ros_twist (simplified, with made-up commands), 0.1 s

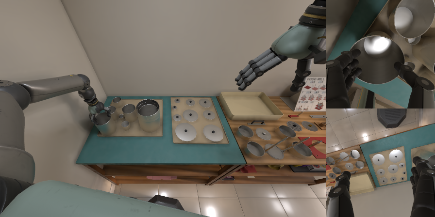R 471 -239 598, 0 0 -100, 0 100 0, 126, tips 0 -75 145, 23 74 147, 0 74 147, -23 74 147. L 553 527 149, 1 -1 -100, 71 -70 2, 76, tips 0 38 144, 23 -50 147, 0 -55 146, -23 -49 147. Base. Camera 131 14 803, 66 12 -74, 18 -98 0

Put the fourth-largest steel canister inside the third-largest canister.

right_twist: {linear: {x: 0.000, y: 0.000, z: 0.000}, angular: {x: 0.00, y: 0.00, z: 0.00}}
right_gripper: {position: 0.126}
right_thumb: {thumb_x: 0.000, thumb_y: 0.000, thumb_z: 0.000}
right_index: {index_x: 0.000, index_y: 0.000, index_z: 0.000}
right_middle: {middle_x: 0.000, middle_y: 0.000, middle_z: 0.000}
right_ring: {ring_x: 0.000, ring_y: 0.000, ring_z: 0.000}
left_twist: {linear: {x: 0.000, y: 0.000, z: 0.000}, angular: {x: 0.00, y: 0.00, z: 0.00}}
left_gripper: {position: 0.123}
left_thumb: {thumb_x: 0.000, thumb_y: 0.012, thumb_z: -0.008}
left_index: {index_x: 0.000, index_y: -0.028, index_z: -0.011}
left_middle: {middle_x: 0.000, middle_y: 0.026, middle_z: 0.001}
left_ring: {ring_x: 0.000, ring_y: -0.011, ring_z: -0.015}
cmd_vel: {linear: {x: 0.000, y: 0.000}, angular: {z: 0.00}}
